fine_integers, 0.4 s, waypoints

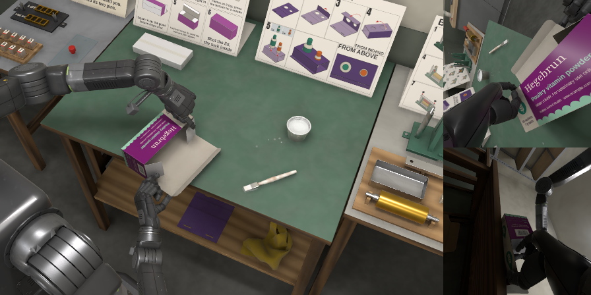R 401 -75 810, 100 5 -5, -1 80 60, 27, tips 15 17 124, 15 76 125, 6 43 74, -10 41 66, -21 39 59. L 587 14 896, 38 37 -85, -13 93 35, 0, tips 33 -78 94, 29 -110 121, 5 -40 64, -10 -38 58, -22 -37 55. Base. Camera -91 -622 1976, 48 34 -81, 59 -81 1
40058,-7489,81015,4802,15772,5338,2743,1470,1732,12425,1523,7623,12514,600,4327,7386,-973,4055,6614,-2149,3923,5949,58668,1368,89601,-816,26801,5234,0,3257,-7818,9414,2882,-10992,12134,542,-4018,6419,-1016,-3805,5839,-2228,-3739,5499,0,0,0

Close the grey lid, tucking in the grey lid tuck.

39970,-7097,81013,2265,16123,2920,2764,1426,1722,12444,1521,7628,12512,605,4335,7360,-974,4053,6666,-2089,3907,6008,58669,1620,89281,-818,26759,5368,0,3262,-7436,9949,2892,-10940,12098,544,-3955,6419,-1021,-3812,5832,-2182,-3750,5564,1,10,0
